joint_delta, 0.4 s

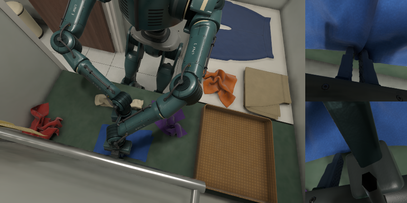R joints 72 0 -100 72 60 -67 61, 495 87 813, 28 10 -96, 33 -94 0, 48. L joints 84 11 -121 56 83 -52 -111, 623 120 802, 31 9 -95, -24 97 1, 12. Torso joints 413. Base. Camera 577 235 1530, -34 -11 -93, -41 91 5

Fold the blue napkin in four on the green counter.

R519503517521512473503500 L537527505560492479522532 B500500500
